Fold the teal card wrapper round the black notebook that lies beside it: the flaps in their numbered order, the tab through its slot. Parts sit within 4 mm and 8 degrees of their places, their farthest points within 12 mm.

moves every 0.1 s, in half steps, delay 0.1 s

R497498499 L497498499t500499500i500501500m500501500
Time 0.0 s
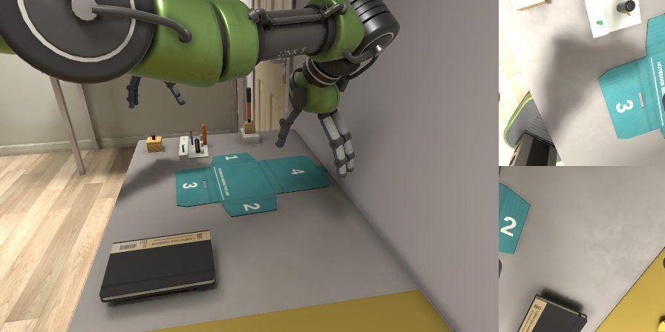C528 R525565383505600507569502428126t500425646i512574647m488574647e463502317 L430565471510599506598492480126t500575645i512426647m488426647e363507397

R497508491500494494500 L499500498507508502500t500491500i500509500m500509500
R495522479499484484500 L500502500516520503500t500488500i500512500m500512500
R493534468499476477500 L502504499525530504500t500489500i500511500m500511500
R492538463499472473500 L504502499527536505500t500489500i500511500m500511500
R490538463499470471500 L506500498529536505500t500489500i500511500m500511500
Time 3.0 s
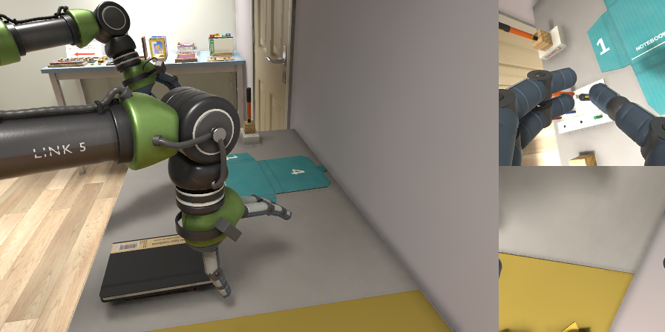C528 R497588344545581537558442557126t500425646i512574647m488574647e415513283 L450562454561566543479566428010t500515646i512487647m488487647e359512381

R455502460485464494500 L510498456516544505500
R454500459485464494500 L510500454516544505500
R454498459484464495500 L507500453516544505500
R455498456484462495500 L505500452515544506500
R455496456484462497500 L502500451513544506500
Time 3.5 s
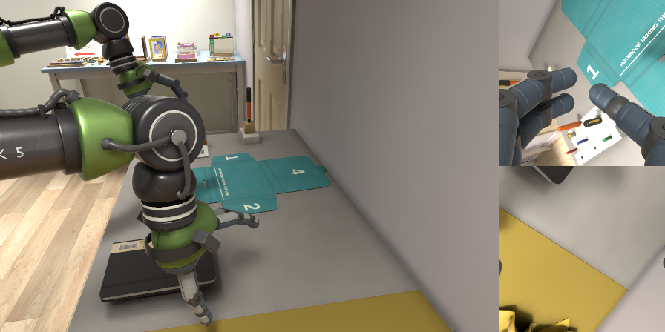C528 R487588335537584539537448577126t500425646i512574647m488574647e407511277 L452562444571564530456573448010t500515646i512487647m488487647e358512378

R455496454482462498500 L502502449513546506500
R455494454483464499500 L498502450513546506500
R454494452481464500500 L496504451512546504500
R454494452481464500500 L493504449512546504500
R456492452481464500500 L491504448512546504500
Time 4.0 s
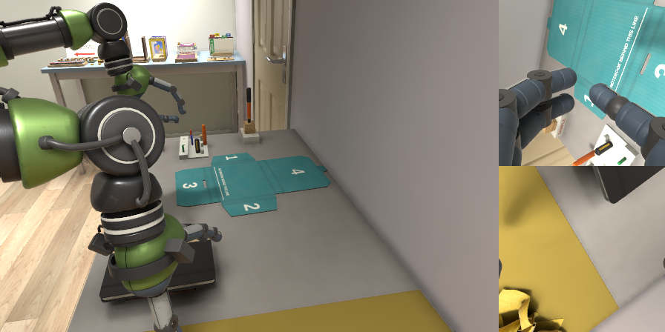C528 R477587325527589537513459590126t500425646i512574647m488574647e399508271 L453563433575565511439574473010t500515646i512487647m488487647e356513376

R455490450481464500500 L489504449513546506500
R457488447480464503500 L487504449511544507500
R457488447480464503500 L484506448509546508500
R458486447480466503500 L482506447509546508500
R458486445478466503500 L479506450509546508500
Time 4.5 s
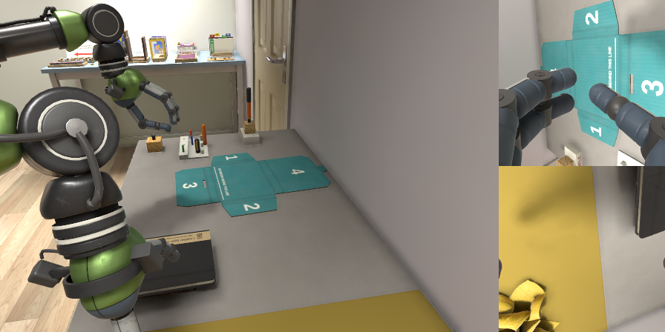C528 R468585314517594529488472595126t500425646i512574647m488574647e391503265 L450564422572569491431572502010t500515646i512487647m488487647e354513374

R460482444478466503500 L475506451509546508500
R460482444479466505500 L473506452509546508500
R462480443479466505500 L471506453509546508500
R463478441477466506500 L469506453507546508500
R465474440477468506500 L468506456507546508500
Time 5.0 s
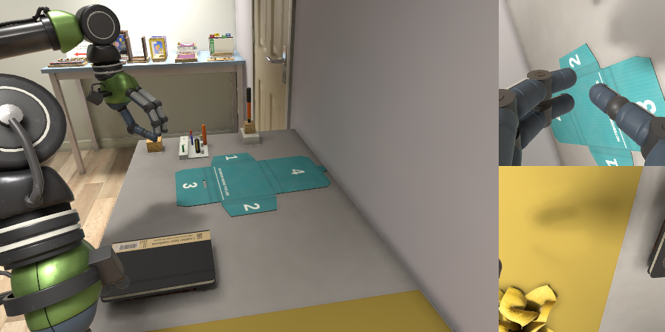C528 R459582302507598517464487592126t500425646i512574647m488574647e384498259 L444566411561574472433567530010t500515646i512487647m488487647e352513371

R465472440475468507500 L464506457505546509500
R467472440475468507500 L463506460505546509500
R474478454479474507500 L468504469503536508500
R484486472 L481502481502522506500
R494494489
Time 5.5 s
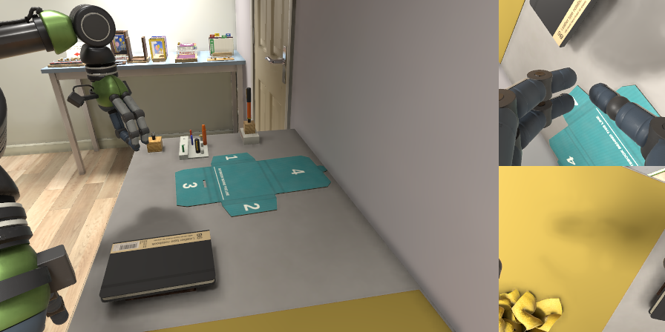C528 R452576290500600501444499583126t500425646i512574647m488574647e378492254 L437567402546578458442562553010t500515646i512487647m488487647e350514370

hold
hold
hold
Rt500498499i500502499m500502499
Rt500490495i500510495m500510495
Rt500480488i500520489m500520489
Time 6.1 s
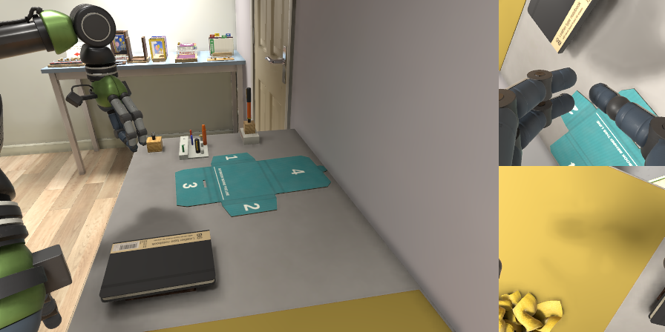C528 R452576289499600500444500583126t500425645i512574647m488574647e378492254 L437567402544579457443561554010t500515646i512487647m488487647e350514370

Rt500476483i500524484m500524484
Rt500481486i500519486m500519486
hold
hold
hold
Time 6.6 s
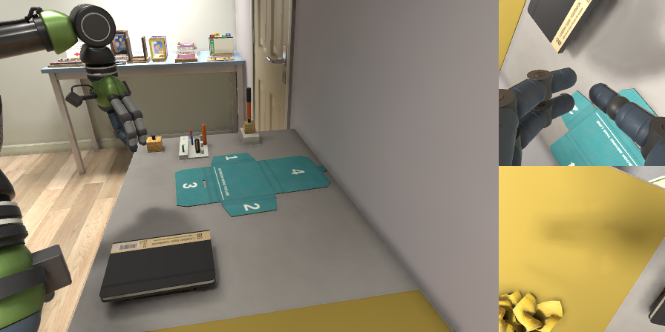C528 R452576289499600500444500583126t500398628i512600630m488600630e378492254 L437567402544579457443561554010t500515646i512487647m488487647e350514370

hold
B502502498
B507506494
B515513489
B523519483
B531525478
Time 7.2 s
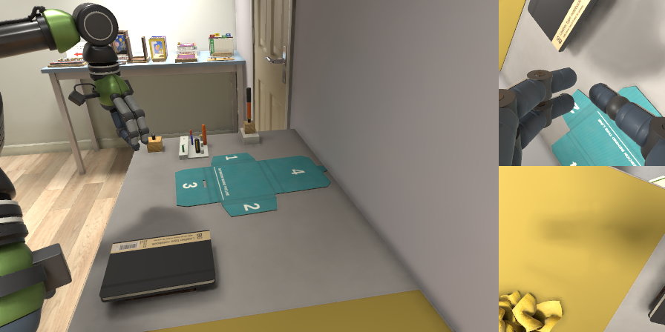C528 R451576291499600500445500584126t500396627i512600630m488600630e377492258 L438567403543579457443561555010t500515646i512487647m488487647e351514374

B537530473
B543535469
B547538465
B551540462
B553542460
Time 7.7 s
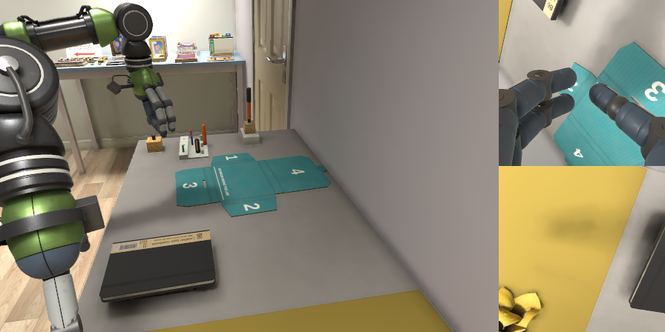C528 R451576310499600500454500589126t500396627i512600630m488600630e373492284 L449567423539579452450561561010t500515646i512487647m488487647e359514402

B555543460
B555543460
B554542460
B551541462
B547538465
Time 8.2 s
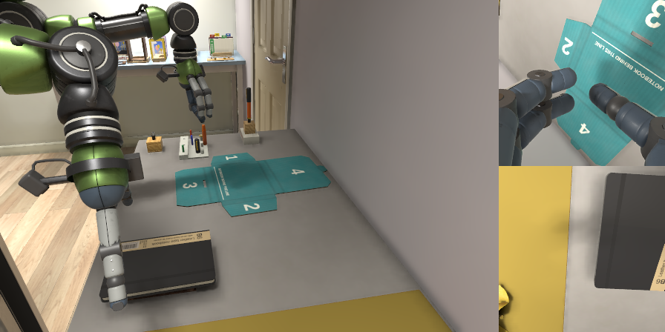C528 R453576335499600500468500595126t500396627i512600630m488600630e373492320 L469567447531579447459562567010t500515646i512487647m488487647e377514439

B543535468
B538531471
B532526476
B525520481
B517514487
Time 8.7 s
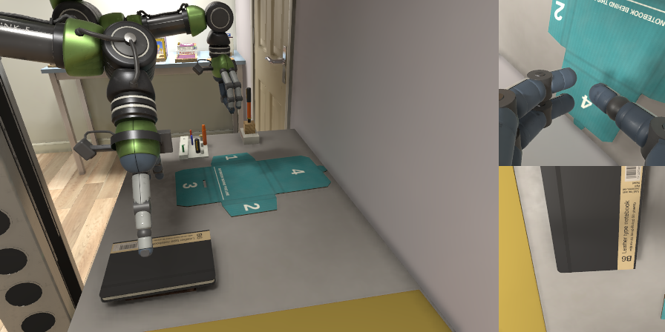C528 R458576354499600500479500598126t500396627i512600630m488600630e376492348 L486567464525579444467562572010t500515646i512487647m488487647e394514466

B509508493
hold
hold
hold
hold
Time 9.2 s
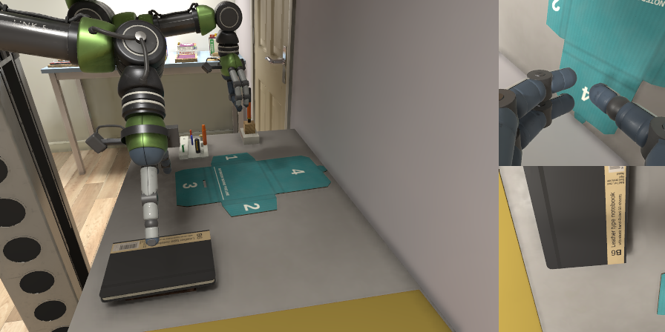C528 R459576358499600500481500598126t500396627i512600630m488600630e377492354 L490567467523579443469561573010t500515646i512487647m488487647e397514472

hold
hold
hold
hold
hold
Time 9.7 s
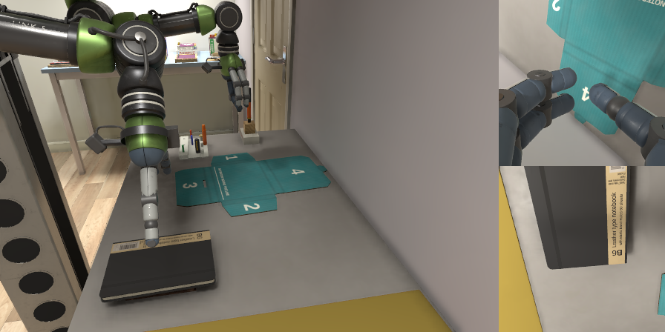C528 R459576358499600500481500598126t500396627i512600630m488600630e377492354 L491567467523579443469561572010t500515646i512487647m488487647e398514472

hold
R497504499 L497502499
R500516500e500516500 L500516500e500516500
R500534500e500534500 L500534500e500534500
R500550500e500550500 L500552500e500548500
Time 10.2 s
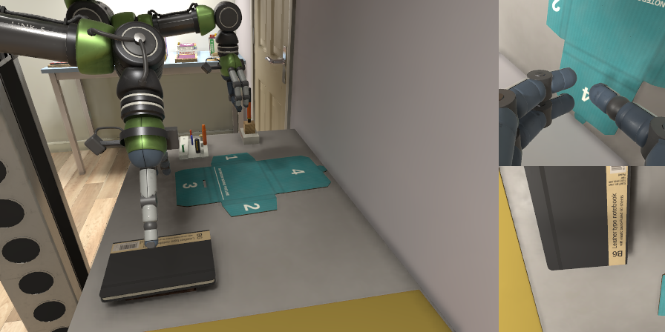C528 R459577357499600500481500598126t500396627i512600630m488600630e378492354 L490568467523579443469561573010t500515646i512487647m488487647e398514472

R498558501e502554499 L498560501e500552500
R498560501e502554499 L498560501e500552500
R500552500e500552500 L498552501e500552500
R500536500e498546501 L500536500e500548500
L500516500
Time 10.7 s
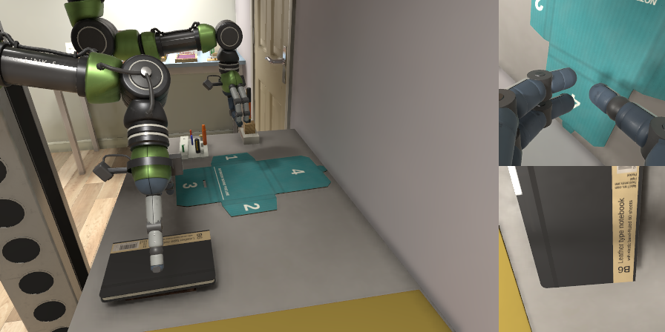C528 R459589358499600500481500598126t500396627i512600630m488600630e378503354 L490580467523579443469561572010t500515646i512487647m488487647e398525472

hold
hold
hold
hold
R491512499t500504503i500496503m500496503 L484528527497504499500
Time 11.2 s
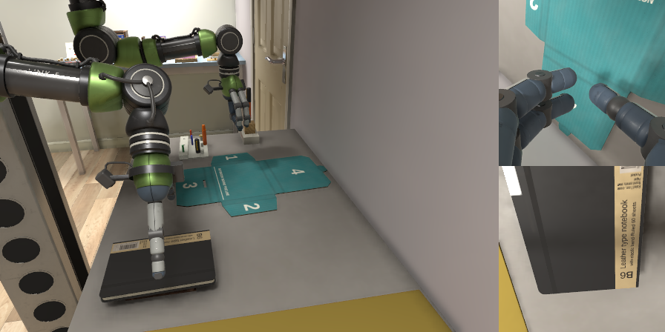C528 R459591358499600500481500598126t500396627i512600630m488600630e378507354 L490582467523579443469561573010t500515646i512487647m488487647e398529472

R485524499t500513509i500487508m500487508 L468556555493510498500
R480534498i500487508m500487508 L459576571490512497500
R482534498t500510506i500489507m500489507 L459576571490514495500
R487532498t500508505i500494504m500494504 L464570561492514494500
R489530499499498498500t500506504i500495503m500495503 L469566553492514496500
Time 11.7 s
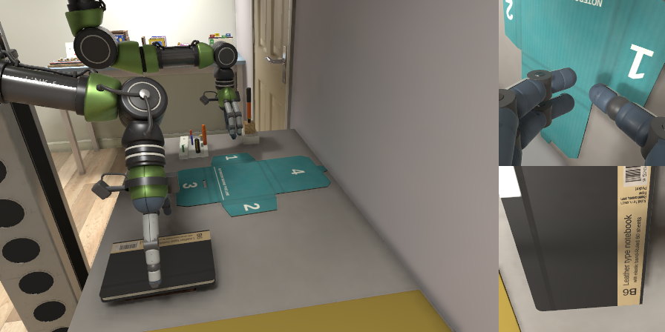C528 R456596357499600500481500598126t500410636i512586639m488586639e378506353 L484594478520575437476566571010t500515646i512487647m488487647e397529472

R494530500t500504503i500496503m500496503 L479558539492514496500
R497528499t500504503 L486552526492514496500
R499526498t500502501i500499501m500499501 L492546513
R499524498t500509504i500493503m500493503 L496540508
R498524501t500501501i500499500m500499500 L498534501
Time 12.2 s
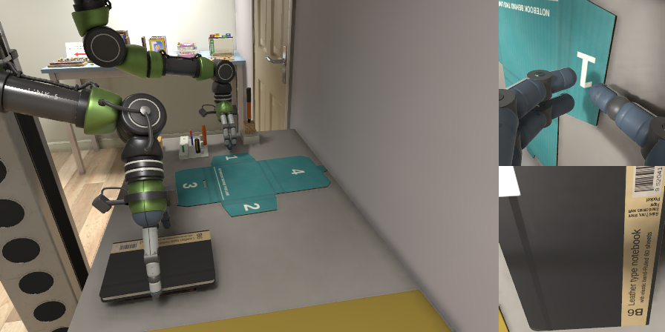C528 R456602357500600500480500598126t500417640i512582642m488582642e379507351 L480606485516570431484571569010t500515646i512487647m488487647e400528475

R498520501 L497528499
R500514500 L499518498
hold
L499506498
Lt500505502
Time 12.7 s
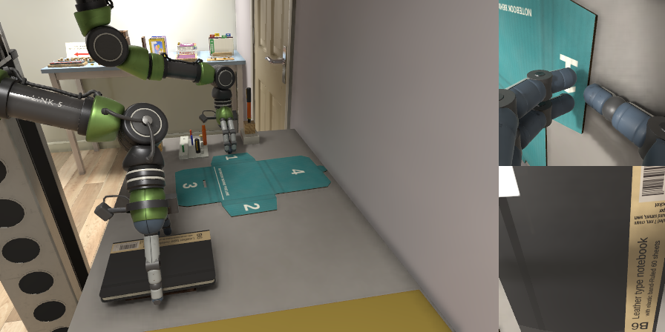C528 R456606357500600500480500598126t500417641i512581642m488581642e380508352 L480610485516571431484571569006t500510644i512487647m488487647e402528476

Lt500507502
Rt500506503i500498502m500498502 Lt500508503
Ri500497502m500497502 Lt500509503
Rt500506503i500496502m500496502 Lt500510503
R500498500t500504502i500495503m500495503 Lt500510504
Rt500503501 Lt500511504
Rt500498499i500496502m500496502 Lt500512504
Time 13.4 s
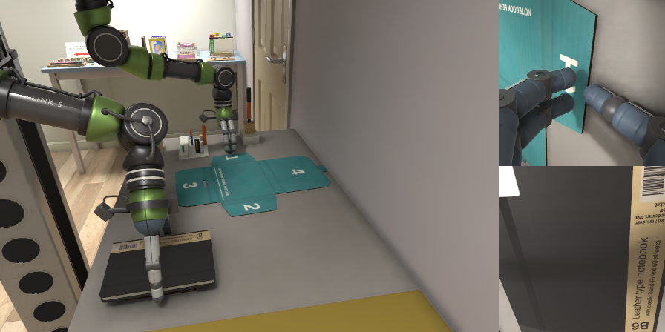C528 R456606357500600500480500598126t500423644i512577644m488577644e380508352 L480610485516571431484571569006t500510644i512487647m488487647e402528476

Ri500495501m500495501 Lt500512504
R500500500i500495501m500495501 Lt500513504
Ri500494500m500494500 Lt500514504
Ri500495500m500495500
Ri500500501m500500501 Lt500515504
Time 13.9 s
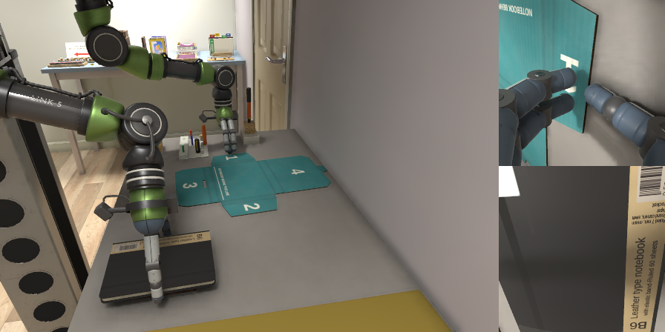C528 R456606357500600500480500598126t500421643i512570647m488570647e380508352 L480610485516571431484571569007t500511644i512487647m488487647e402528476

Rt500512505i500494503m500494503
Rt500525507i500483504m500483504 Lt500516505
Rt500532507i500474504m500474504
Rt500530507 Lt500517505
Rt500532508i500472503m500472503
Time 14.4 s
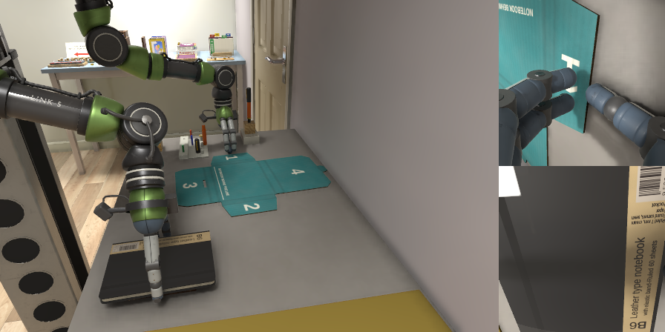C528 R455606357500600499481501598126t500425644i512569647m488568647e380508352 L480610485516571431484571569007t500512645i512487647m488487647e402528476

R501500502503500501500 Lt500517504
Lt500518504
R501494502 L498498501
R501484502 L498478505t500519504
R501476502 L498468507t500518504
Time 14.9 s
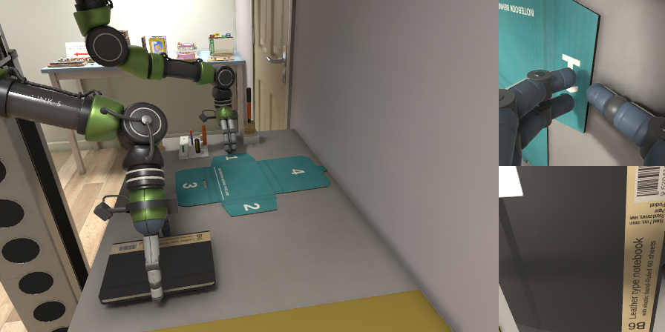C528 R455605357500600500481500598126t500424644i512567647m488567647e380508353 L480609485516571431484571569009t500513645i512487647m488487647e402528476

R498474501 L498470505
R499478504500494500500 L499480503t500506501
R502484512500478500500 L497488499503500501500t500492499
R511490526499464498500 L499492498t500486497
R519494544499458498500 L499494496t500487497
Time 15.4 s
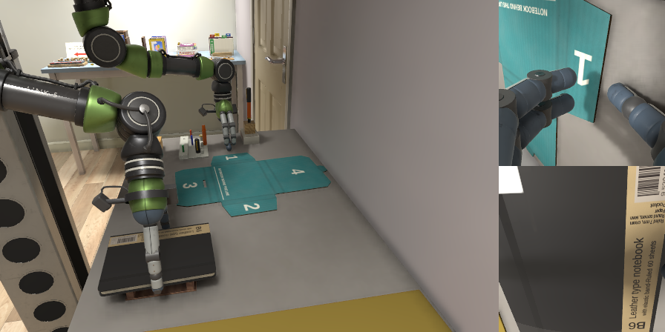C528 R456601358500600500477500597126t500424644i512567647m488567647e379507351 L480604486516571431484570569024t500528649i512487647m488487647e400528475

R528496562500456500500 L499494496t500492498
R533496579500456500500 L501494497502500499500t500496499
R537496591500456500500 L501496497
R539496603500456500500 L501496497503500501500
R541496607500456500500
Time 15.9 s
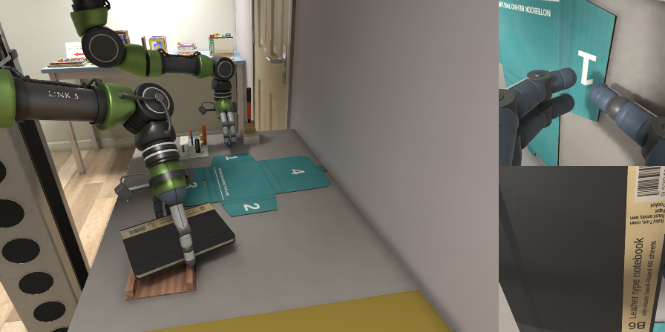C528 R462600371500600500447500585126t500424645i512567647m488567647e398510329 L480603485516572433484569570010t500515646i512487647m488487647e399528474

R541496608500456500500 L499496496
R541496607500456500500 L499498496502500499500
R541496602503456501500 L500498494
R537498595503454501500 L499498492502500499500
R534500588502456499500 L501498491
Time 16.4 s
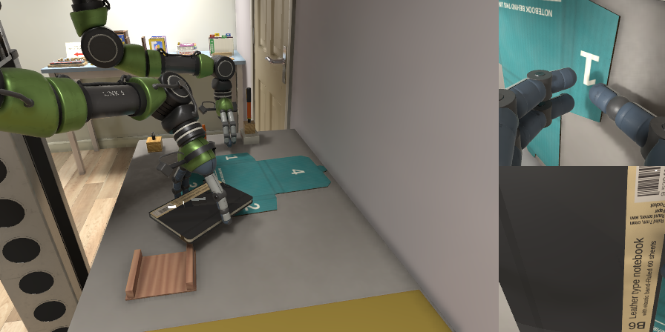C528 R471600394500600499422500563126t500424645i512567647m488567647e415519334 L480603485515573434483568571010t500515646i512487647m488487647e399529474

R533502584500456500500 L501498489503500501500
R532504582500456500500 L500498487
R532506582500456500500 L501498489
R532508582502456499500
R532508582501456497500
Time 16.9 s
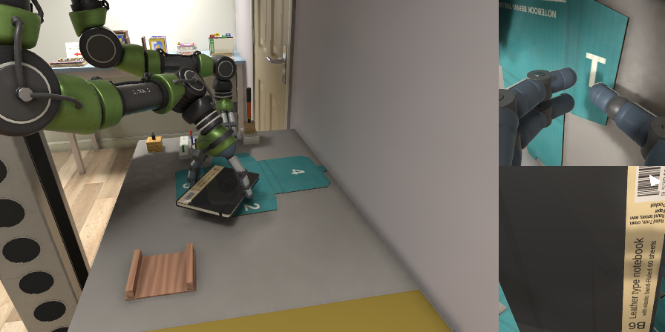C528 R479601413499600499406500533126t500424645i512567647m488567647e423525345 L481603483515574435483567572010t500515646i512487647m488487647e398529473

R532510582502456499500
R532512582502456499500
R532514582502456499500
R534516581502456499500
R532518582502456499500t500532507i500473503m500473503
